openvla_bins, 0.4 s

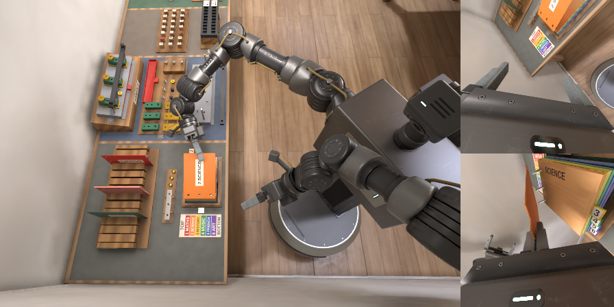R -110 17 1015, 35 94 -5, 4 4 100, 1. L 85 134 784, -58 45 68, 70 -16 70, 110. Base. Camera 1063, -3 -38 -92

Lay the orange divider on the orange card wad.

129 134 144 128 128 128 95 128 128 128 128 128 128 255 128 128 128
